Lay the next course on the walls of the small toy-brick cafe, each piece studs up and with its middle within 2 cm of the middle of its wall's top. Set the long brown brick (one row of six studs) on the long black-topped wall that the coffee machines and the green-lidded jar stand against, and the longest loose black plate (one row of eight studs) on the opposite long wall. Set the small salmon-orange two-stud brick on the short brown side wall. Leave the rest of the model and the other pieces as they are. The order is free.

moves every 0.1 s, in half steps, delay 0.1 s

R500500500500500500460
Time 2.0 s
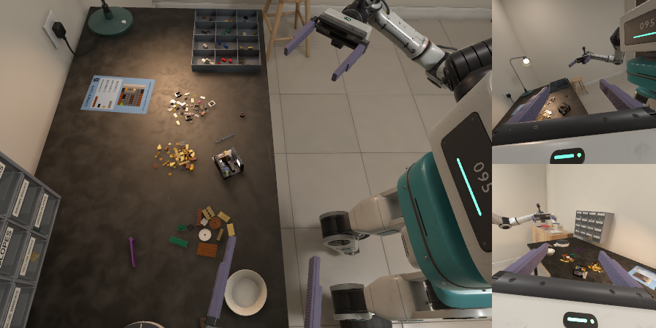C562 R544636387436507423424506564128e651658408 L516629276519507598597511480128e573647190

R489510498499506496460
R473526495500518488460
R460540491500530480500
R449548491499538474462
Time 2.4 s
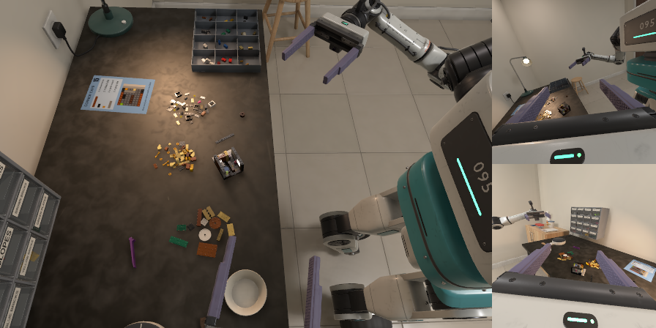C562 R540640386430511430430511571105e652658407 L516629276519507598597511480128e573647190

R444554496499544472500
R442556503501546471500
R439556512501542471500e496456542
R431556521499540474500e462474548
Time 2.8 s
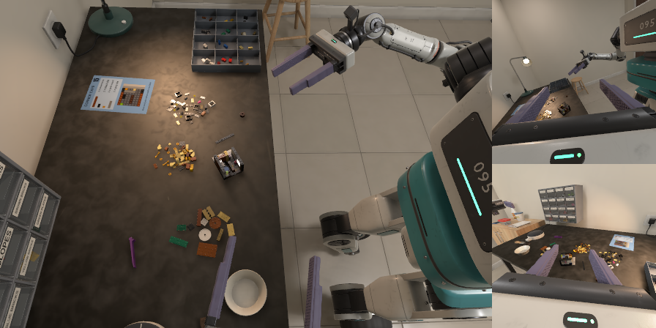C562 R528652386415528455460523589078e658652409 L517629276519507598597511480128e573647190

R427556524499538476500e440490546
R431550513500536478500e423512533
R436544506500536478500
R440540495499536476500
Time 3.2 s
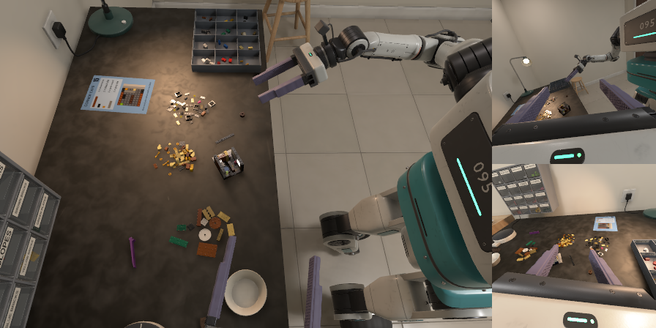C562 R513664389413544478490528595078e646650418 L517629276519507598597511480128e573647190

R446536482499538474500e376524513
R461530475501540473500e370510510
R480526471501542473500e371522486
R494526469499544472500
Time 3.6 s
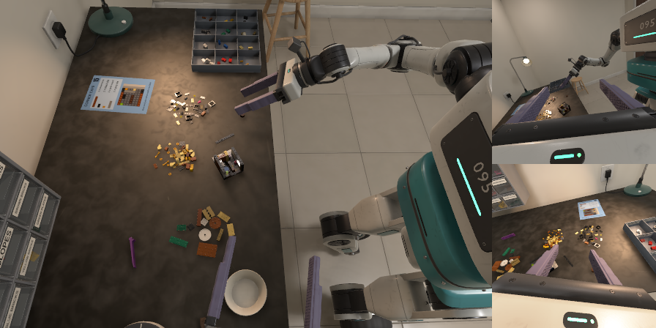C562 R503671385420560503523526594078e621656420 L516629276519507598597511480128e573647190

R501528471499544472500e378532446
R496536478498542470500e383510451
R479546486498542470500e383490453
R461552489498542470500e386480446
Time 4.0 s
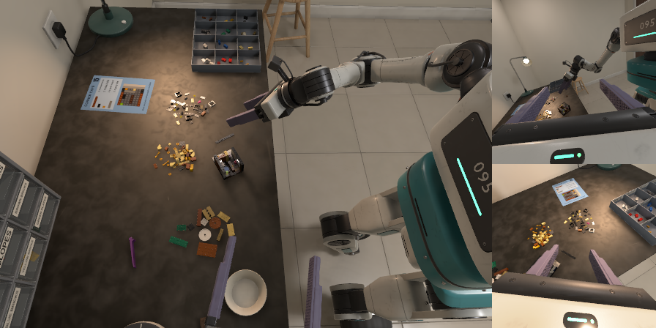C562 R501678379440575526558518580078e594662409 L517629276519507598597511480128e573647190

R453558491498542470500e395476439
R460558491499540474500e414474441
R473550495500530480500e439478457
R485540497499520486500e465484476
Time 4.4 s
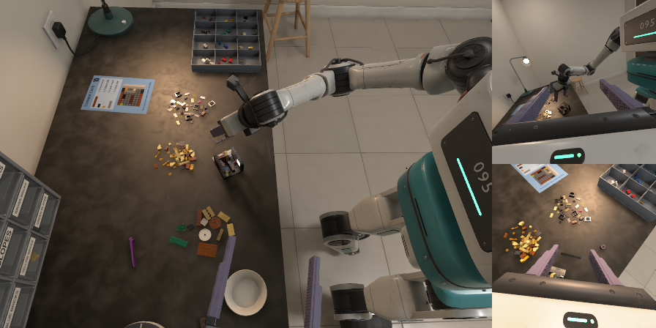C562 R493691378468585541582503557078e571657397 L516629276519507598597511480128e573646190

R494530499e487490494
R498518498e501494506
hold
hold
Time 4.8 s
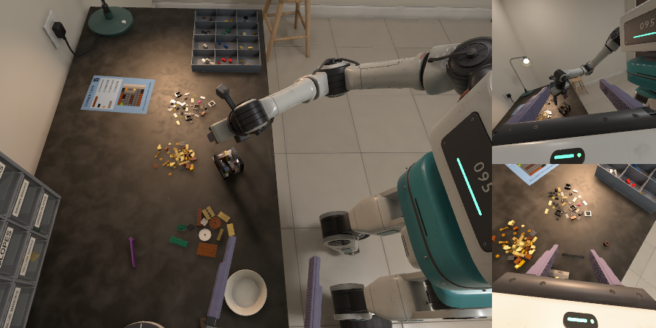C562 R491696377474587543585500552078e566654394 L517629276519507598597511480128e573646190

hold
hold
R500514502500502500500e501496506
R501526504e500492512
R501526504e500492512
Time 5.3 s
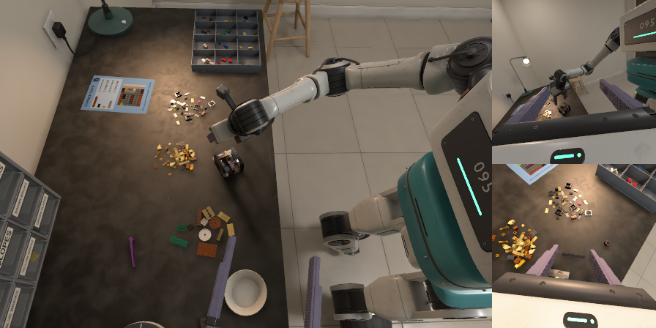C562 R491697377474587543586500552078e566654394 L517629276519507598597511480128e573646190

R500518500e500494508
R500508498498500500500
R500502500
hold
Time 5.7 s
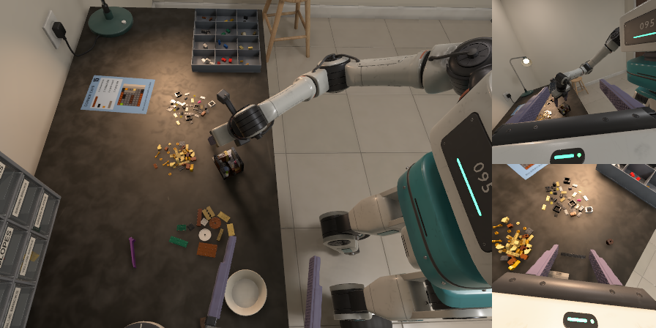C562 R491701378474587543586500551078e566652396 L517629276519507598597511480128e573647190

hold
R500502500500500500460
R500502500500500500460
R500502500500500500460
hold
R500502500500500500490
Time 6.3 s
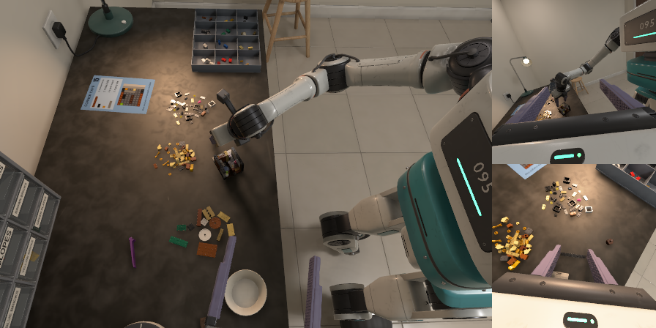C562 R491701378475587543586500551063e566652396 L517629276519507598597511480128e573647190

R500502500500500500490
R500498500500500500490
R500488500e497488507
R498474500500492502500e497478519
R500466498500478500500e503468536
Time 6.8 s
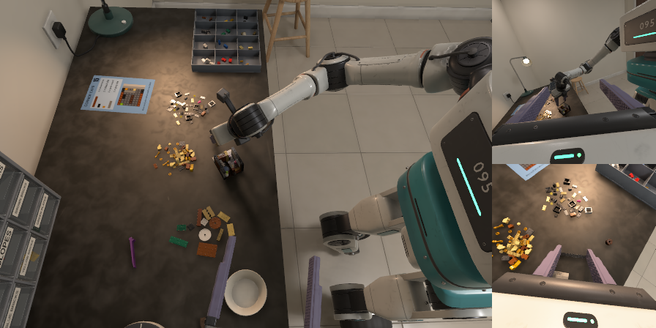C562 R491699378474587543585500552063e566651397 L516629276519507598597511480128e573647190

R501460496500464500500e508454551
R504452489500454500500e514440563
R507454482498446498500e521446557
R510460476498444498500
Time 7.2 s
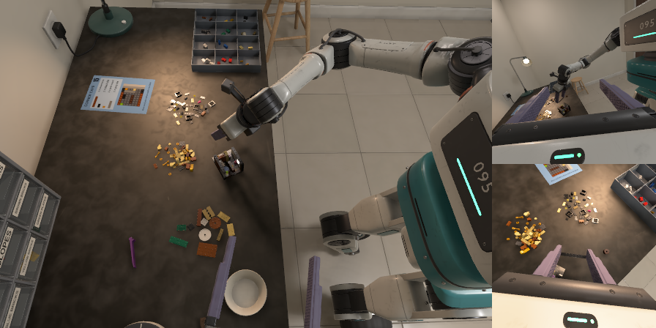C562 R492690376462586534566500575063e567642407 L517629276519507598597511480128e573647190

R511466470500444498500
R511472463500444500500
R513478461500444500500
R515484461500444500500
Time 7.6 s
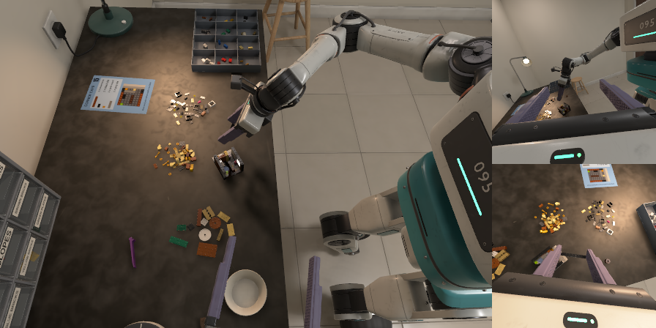C562 R494683369452587514529500596063e573635416 L516629276519507598597511480128e573646190

R514488457500444500500
R514492455500444500500
R516498454500444498500
R516510454500444498500
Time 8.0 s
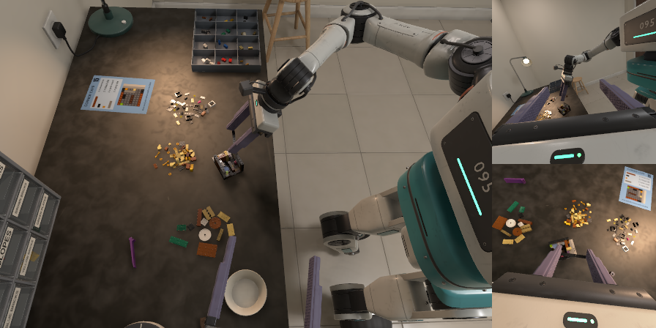C562 R498681359451587494486499599063e578632421 L517629276519507598597511480128e573646190

R514520465500450500500
R508528480500462500500
R503528493500476500500
R500522498
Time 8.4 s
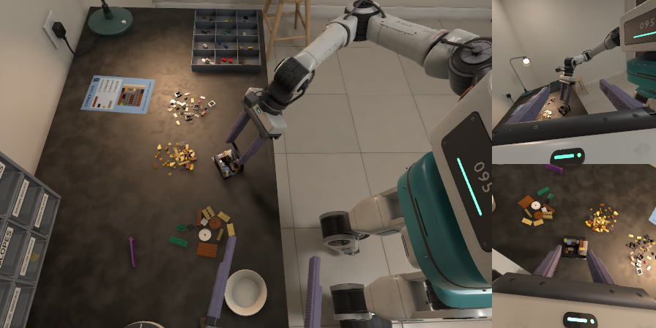C562 R500685353456587478454500589063e581631422 L517629276519507598597511480128e573646190

R500516500500498500500
hold
hold
hold
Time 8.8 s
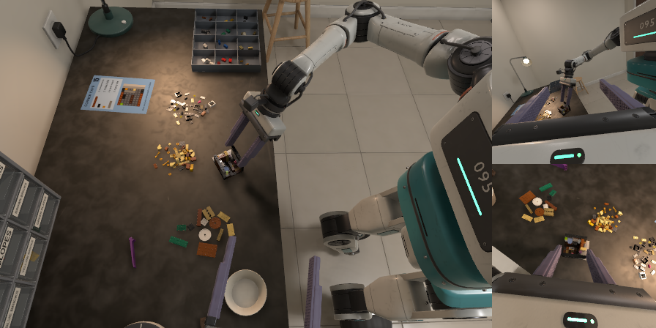C562 R500688353457587477452500588063e582632423 L516629276519507598597511480128e573646190

R500500502
R498502502
R498504502
R498504500
R500502500
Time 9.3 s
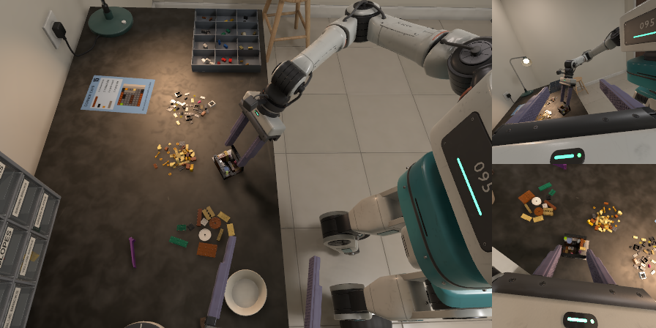C562 R500688353457587477452500588063e582632423 L516629276519507598597511480128e573646190

hold
hold
R500500500498500500500
hold
hold
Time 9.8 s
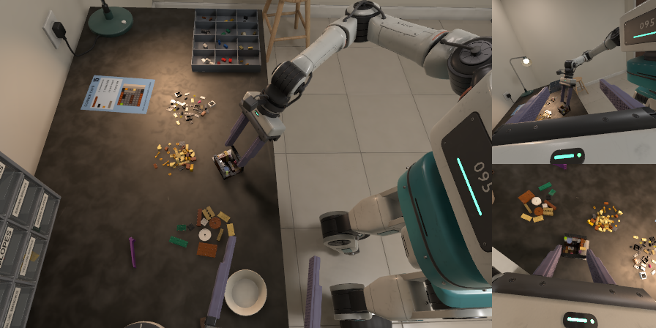C562 R500689353457587476452500588063e582632423 L516629276519507598597511480128e573646190

R500502500
R500504500
R500508500
R500508500
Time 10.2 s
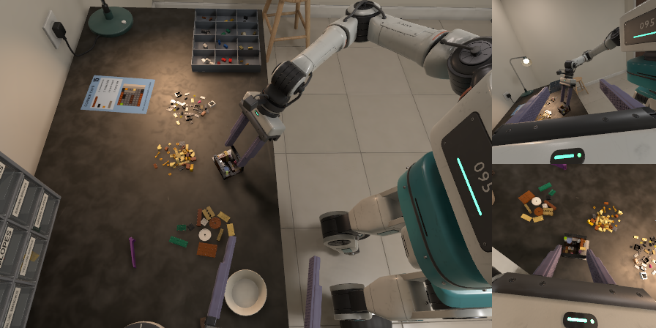C562 R500689353456587476452500588063e582632423 L516629276519507598597511480128e573646190

R500506500
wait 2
R502508500
R502512502502500498500
R502514502
R503518504
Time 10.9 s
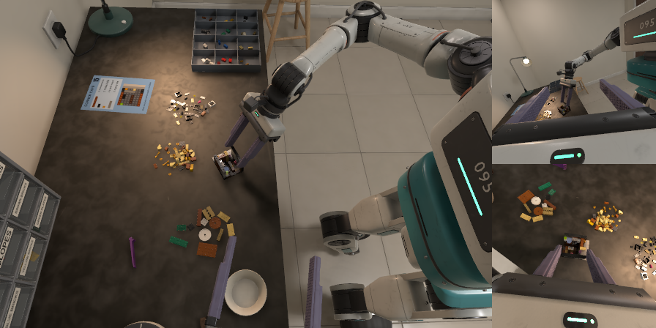C562 R500690353456587476452500588063e582633423 L517629276519507598597511480128e573646190

R505520505501500496500
R505524505
hold
hold
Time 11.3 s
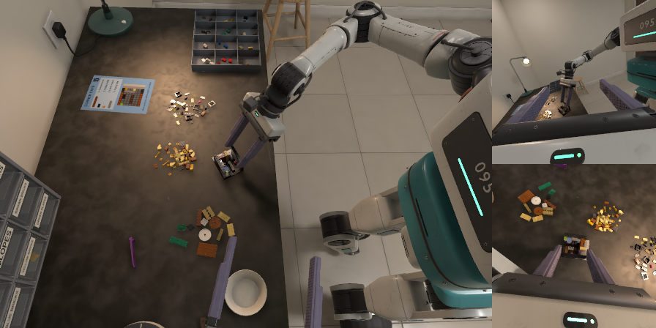C562 R500690353456587476452500588063e582633423 L517629276519507598597511480128e573646190

hold
R503518504502500498500
R502512502
R502508500500500498500
R500506500500500500510
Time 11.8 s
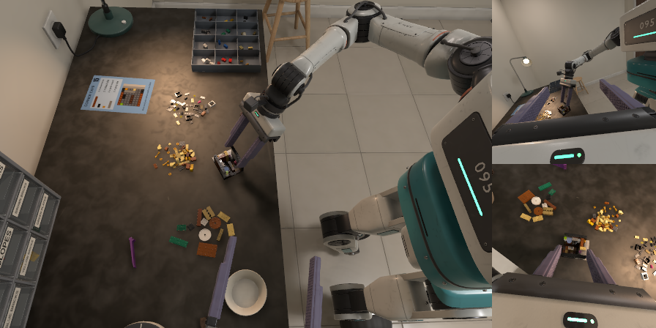C562 R500690353456586476452500588063e582633423 L517629276519507598597511480128e573646190

hold
hold
hold
R500498498
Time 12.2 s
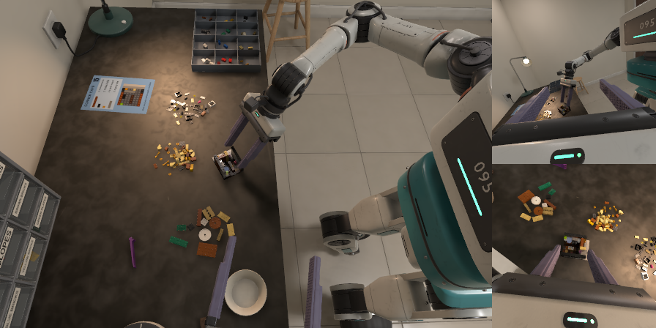C562 R500690353456586476452500588074e583633423 L517629276519507598597511480128e573646190

R500486498
R500476500
hold
hold
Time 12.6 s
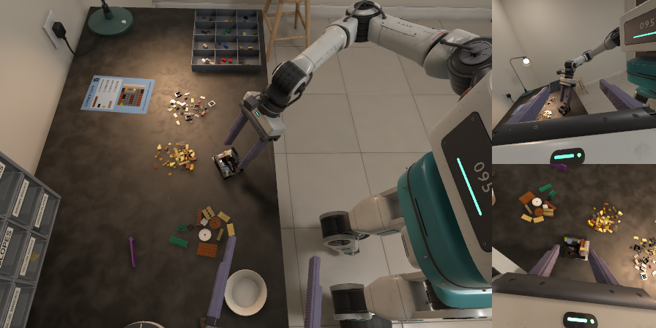C562 R500688353456586476452500588073e582632423 L516629276519507598597511480128e573646190

R500502500
R500502500500500500460
R500502500500500500460
R500500500500500500460
R500500500500500500460
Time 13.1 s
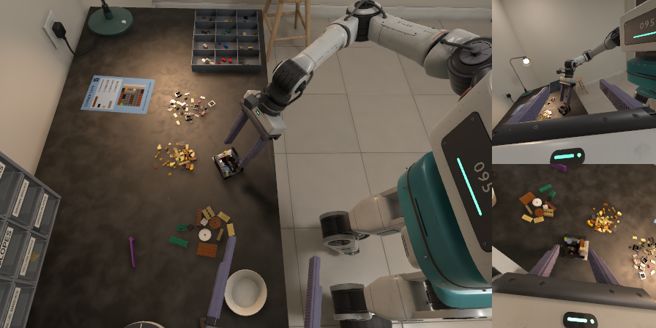C562 R500688353456586476452500588071e582632423 L517629276519507598597511480128e573646190

R500500500500500500460
R500500500500500500467
hold
hold
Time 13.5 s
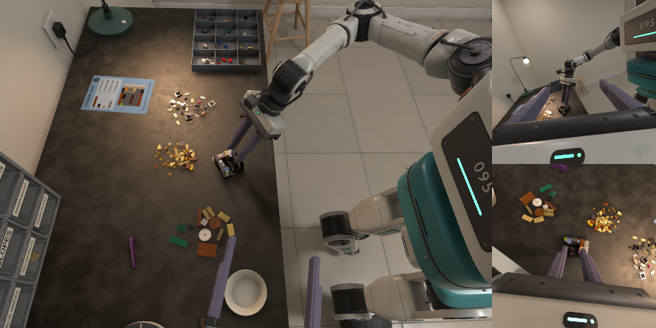C562 R500688353456586476452500588033e582632423 L516629276519507598597511480128e573646190

hold
hold
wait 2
R498506498
R498510498
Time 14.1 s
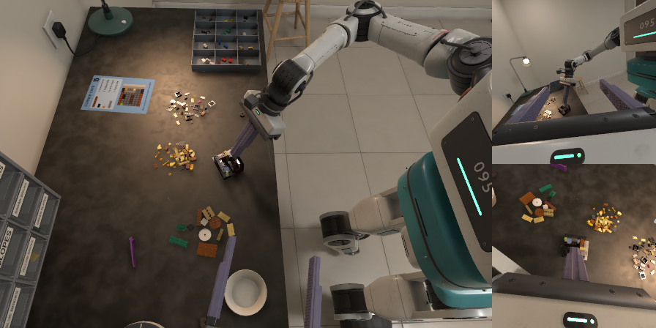C562 R500688353456586476452500588000e582632423 L516629276519507598597511480128e573646190

R500508500
hold
hold
hold
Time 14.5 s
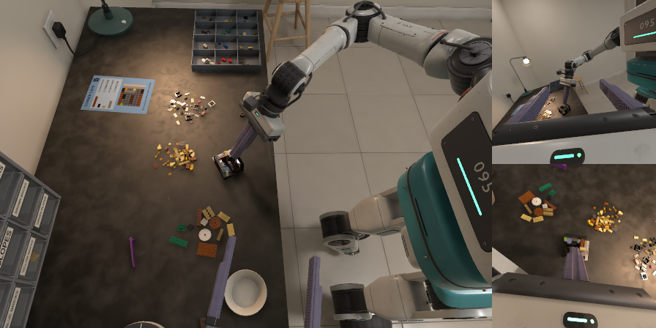C562 R500689353456586476452500588000e582633423 L517629276519507598597511480128e573646190

R500504500
R502508502500500498500
R502508502
R502510502502500498500
R503514504
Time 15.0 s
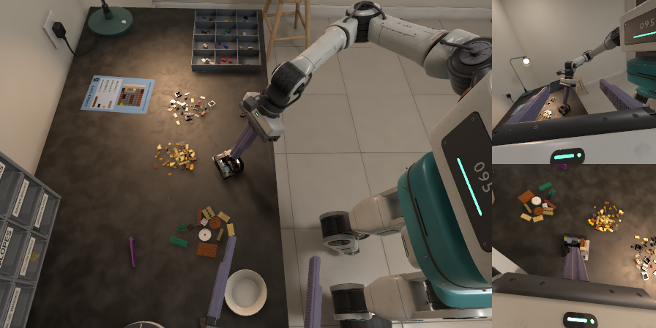C562 R500690353456587475452501588000e582633423 L517629276519507598597511480128e573646190

R503516504
R505520505501502496500
R505524505
R505528507
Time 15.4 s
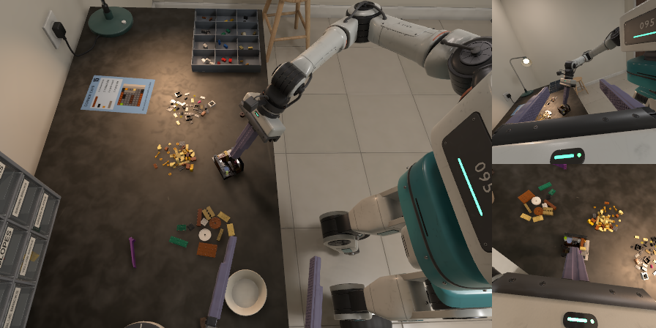C562 R500690353456587476452500588000e582633423 L517629276519507598597511480128e573646190

R505530507503500493500
hold
hold
R503522506502500498500
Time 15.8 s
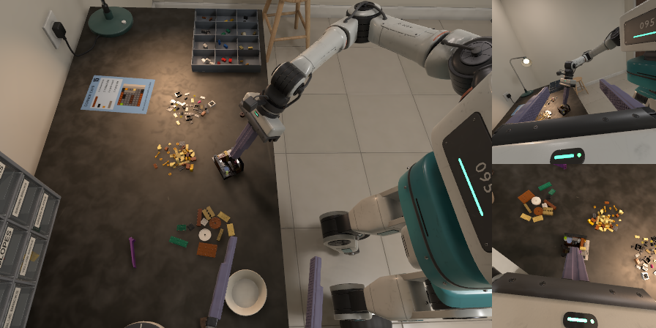C562 R500690353457587476452501588000e582633423 L517629276519507598597511480128e573646190

R502514502
R500510500502500498500
R500506500
R500496500500500500500
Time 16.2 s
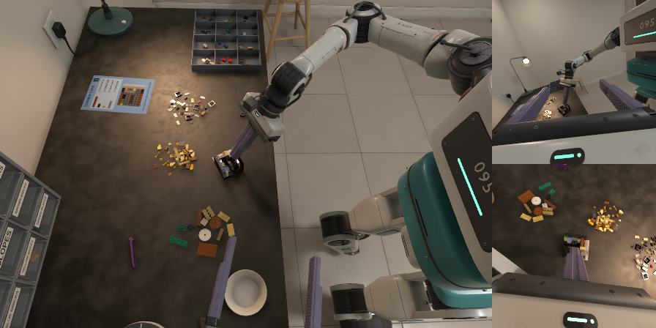C562 R500690353456587476452501588000e582633423 L517629276519507598597511480128e573647190

R500484498500498502515
R501476496508492509500
R504478491516484517500
R509488484525476526500
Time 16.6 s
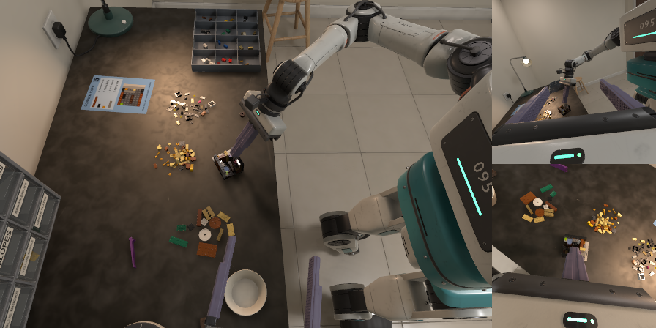C562 R500687353455586477450497586000e582632423 L517629276519507598597511480128e573646190

R514496479534472530500
R516500475540472529500
R514504477544474526500
R510506480547476524500
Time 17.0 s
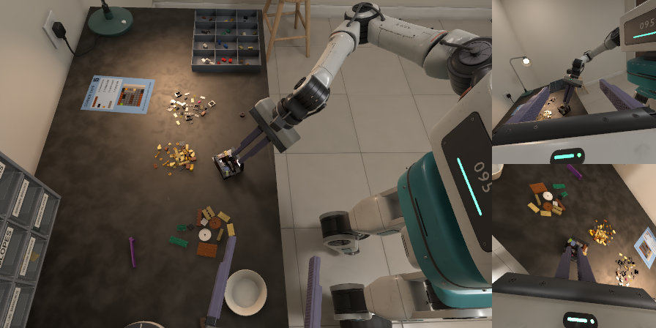C562 R503685349441580486438466571015e582634422 L517629276519507598597511480128e573646190

R510508480546478520500
R507508482539482515500
R506510487532488508500e463506468
R506512487530490507500e441464470
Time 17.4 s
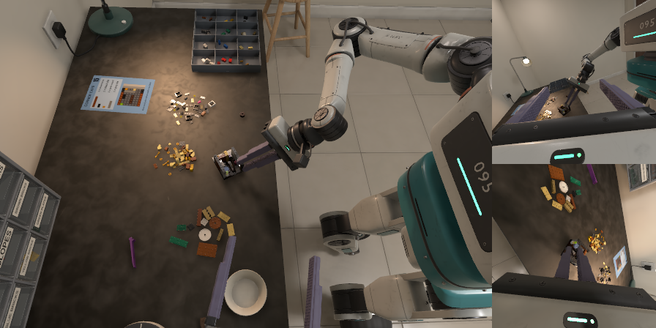C562 R505687344430572501436437543015e575640415 L516629276519507598597511480128e573646190

R502514489529492505500e429436469
R499516496527494503500e436440463
R498516498519494503500e458460471
R500510498508496500500e481482485
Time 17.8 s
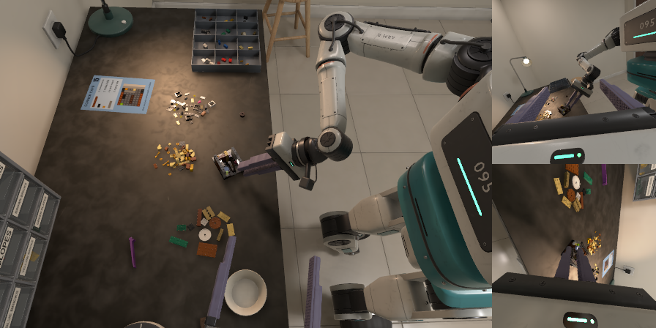C562 R505689342427567512437426524015e562630408 L516629276519507598597511480128e573646190

R500504500
hold
hold
R490510502500502498500
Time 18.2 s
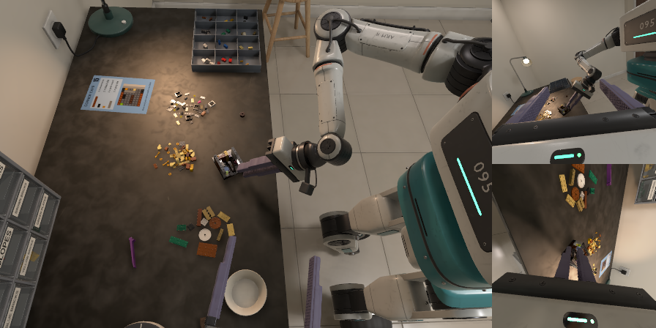C562 R505691342426566513437425520015e560628406 L517629276519507598597511480128e573647190

R481518506
R479520506
R483516505
R486512503
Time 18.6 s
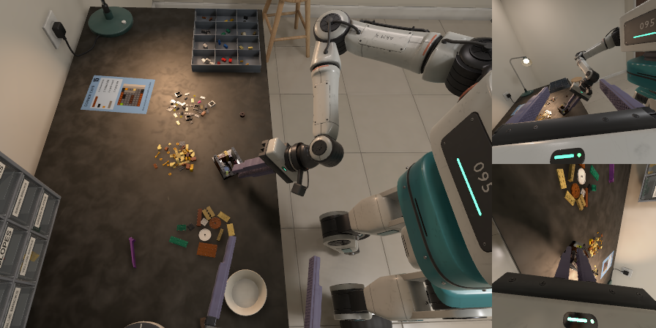C562 R501694343427567514436426521015e560628406 L516629276519507598597511480128e573647190

R490508502
R494504501500502500500
hold
hold
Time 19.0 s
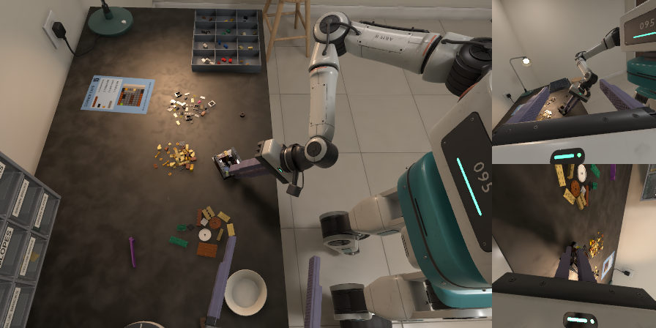C562 R500696343427567514436426521015e559629405 L517629276519507598597511480128e573647190

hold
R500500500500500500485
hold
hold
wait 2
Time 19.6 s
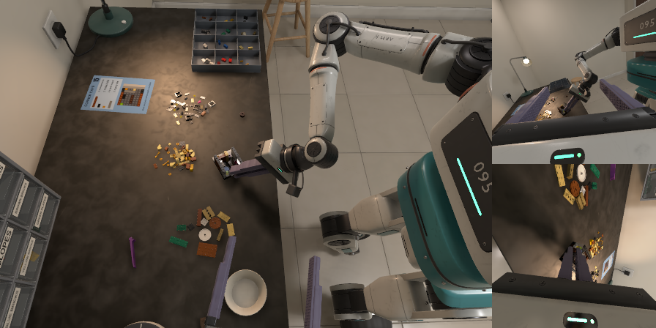C562 R499695343427567514436426521007e559629405 L517629276519507598597511480128e573647190

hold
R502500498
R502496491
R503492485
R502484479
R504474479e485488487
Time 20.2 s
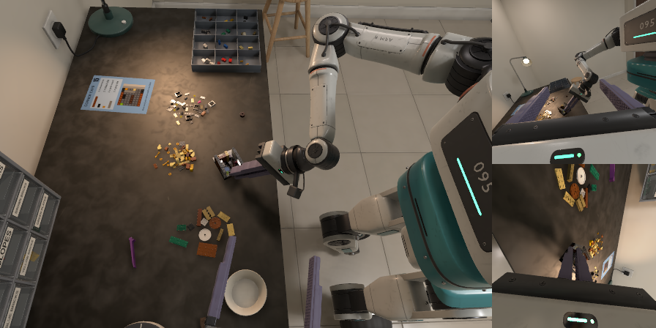C562 R500695342427567514436426521007e558629404 L516629276519507598597511480128e573647190

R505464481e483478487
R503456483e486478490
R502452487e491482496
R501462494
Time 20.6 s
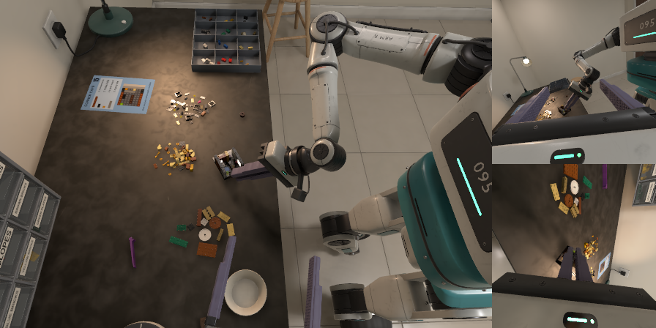C562 R501687337427567514436426521008e555626401 L517629276519507598597511480128e573647190

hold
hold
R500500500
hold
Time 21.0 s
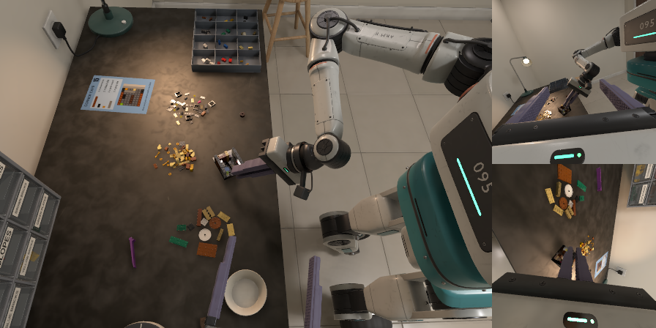C562 R501682336427567514436426521008e555624401 L516629276519507598597511480128e573647190

hold
hold
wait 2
R502484498495488497500
R503470495489476496500
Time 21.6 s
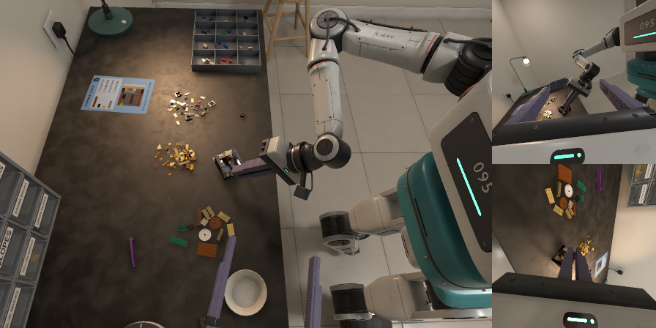C562 R501682336427567514436426521007e555624401 L517629276519507598597511480128e573647190

R506466491482464491500
R510466486475452488500 L500502502
R513466483471446487500 L500512508502498500500
R517466481471448487500 L499522516504498497460
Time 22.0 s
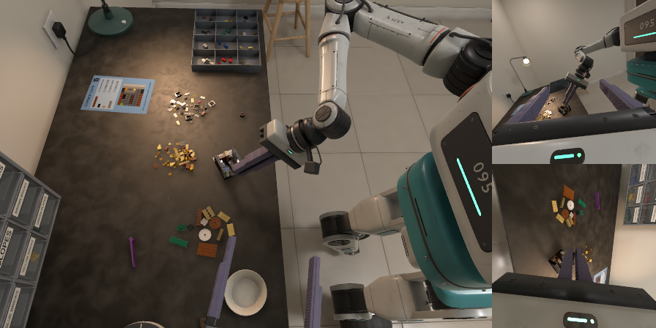C562 R502676335431572487427432512007e566617416 L516629276519507598597511480128e573647190

R515470481469454488500 L500528520506496497460
R513474481469460488500 L499532525506496497460
R511474482469466488500 L501532524506496497500
R510474480467472486500e520508510 L499532525507496495460
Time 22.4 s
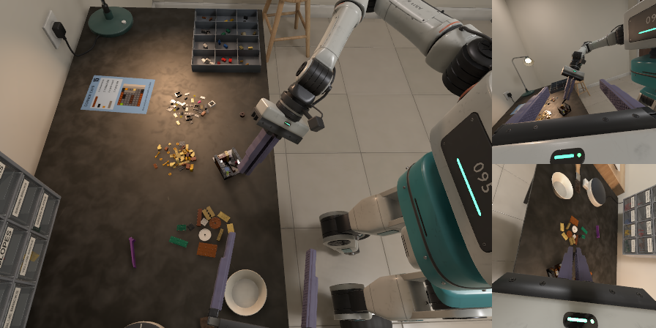C562 R506669331450570450419441499007e581612427 L516635280517503599598510483125e575651192

R512476479463474485500e513530504 L501532524507496495460
R516480479458476482500e510550500 L499536527507494497460
R520478476451478477500e503552495 L499540529509494494460
R521476474448480473500e496554489 L500542531509494494460
